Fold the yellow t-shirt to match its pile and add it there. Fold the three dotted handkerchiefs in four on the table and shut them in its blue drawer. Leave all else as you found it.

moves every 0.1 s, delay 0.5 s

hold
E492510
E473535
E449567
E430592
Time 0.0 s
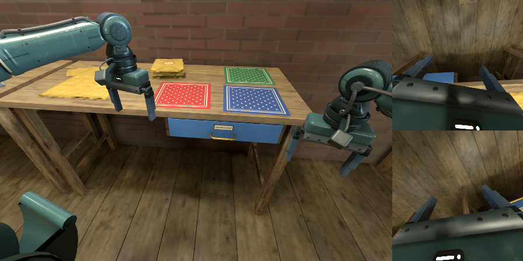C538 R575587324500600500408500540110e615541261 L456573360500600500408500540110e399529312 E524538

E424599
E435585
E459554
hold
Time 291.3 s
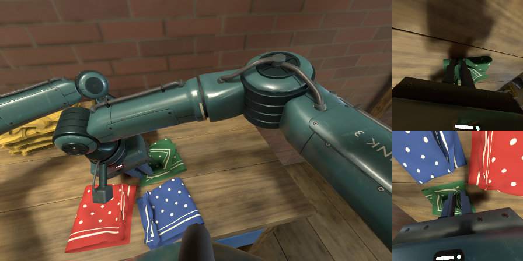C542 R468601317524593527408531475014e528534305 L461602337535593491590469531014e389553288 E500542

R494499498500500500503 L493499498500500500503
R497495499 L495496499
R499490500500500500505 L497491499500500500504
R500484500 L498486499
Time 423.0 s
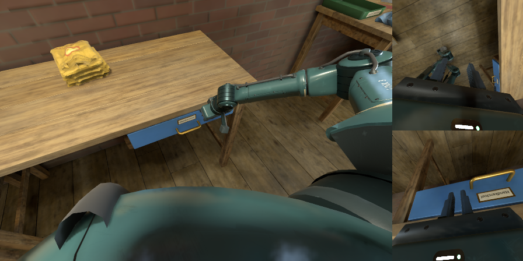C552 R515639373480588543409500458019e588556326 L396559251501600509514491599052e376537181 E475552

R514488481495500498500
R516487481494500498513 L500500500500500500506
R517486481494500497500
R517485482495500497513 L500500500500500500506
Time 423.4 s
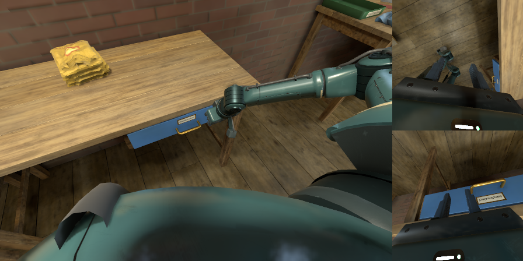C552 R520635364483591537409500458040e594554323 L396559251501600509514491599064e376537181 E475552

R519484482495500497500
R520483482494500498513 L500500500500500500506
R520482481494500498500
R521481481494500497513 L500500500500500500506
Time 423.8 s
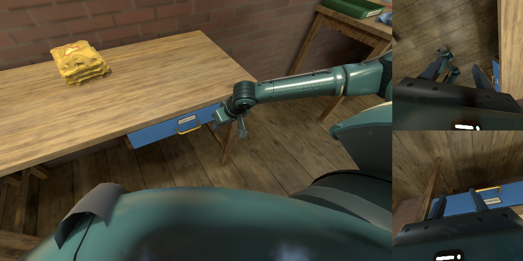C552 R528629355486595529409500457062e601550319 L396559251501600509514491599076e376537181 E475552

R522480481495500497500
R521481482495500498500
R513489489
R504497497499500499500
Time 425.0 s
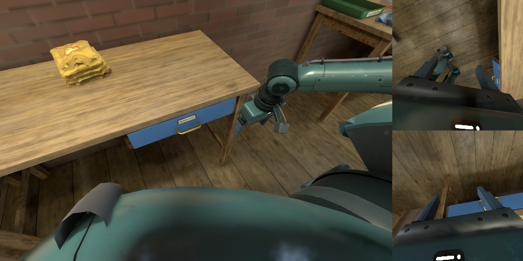C552 R544615341493598516410500457090e615542304 L396559251501600509514491599090e376537181 E475552

hold
hold
hold
hold
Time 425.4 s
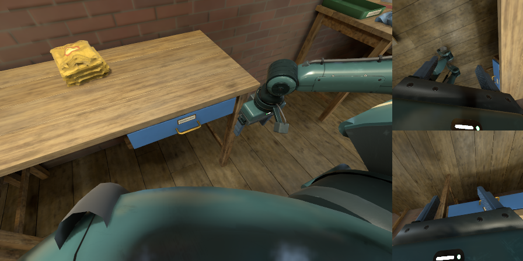C552 R544615341493598516410500457090e615542304 L396559251501600509514491599090e376537181 E475552

hold
hold
hold
hold
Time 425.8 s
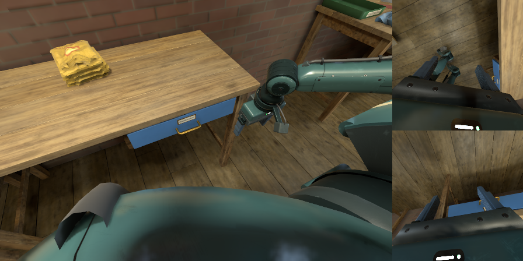C552 R544615341493598516410500457090e615542304 L396559251501600509514491599090e376537181 E475552

done
